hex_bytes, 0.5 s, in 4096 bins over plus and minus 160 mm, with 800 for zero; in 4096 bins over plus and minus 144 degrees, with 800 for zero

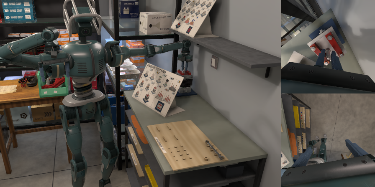R -413 424 1180, 0 100 0, -82 0 -58, 110. L 369 636 1995, 1 100 -2, 85 -2 -52, 20. Base. Camera 842, 0 40 92, 100 -1 0

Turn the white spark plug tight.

8008008008008008000008067FE7FA7FF7FE486D09800800800
